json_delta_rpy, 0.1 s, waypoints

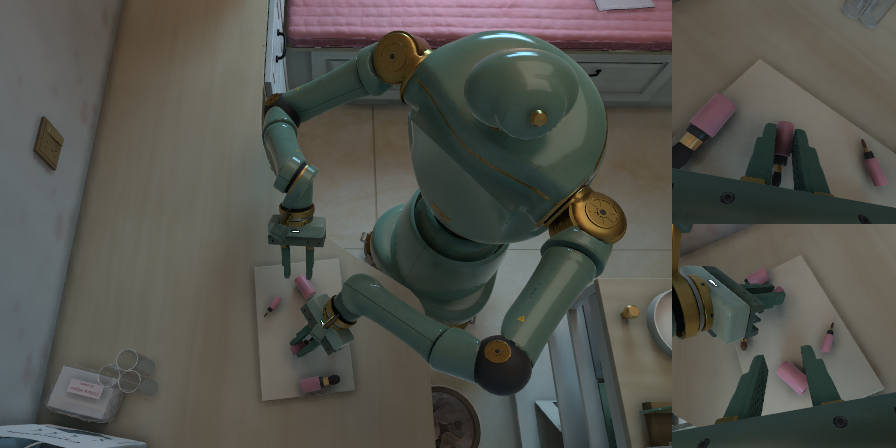R 535 -75 890, 43 51 -75, 70 -70 -8, 35. L 623 34 811, 69 -12 -71, -14 -99 3, 17. Base. Camera 704 218 1938, -26 -29 -92, -76 64 2

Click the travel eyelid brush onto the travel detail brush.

{"right": {"position": {"x": 28.7, "y": -7.3, "z": -26.9}, "rotation": {"roll": -3.6, "pitch": 0.8, "yaw": -14.4}}, "left": {"position": {"x": -29.7, "y": 3.0, "z": 21.8}, "rotation": {"roll": -4.1, "pitch": 3.7, "yaw": -12.8}, "grip": 0.00}, "base": {"forward": 0.0, "left": -0.1, "turn_left": 0.0}}
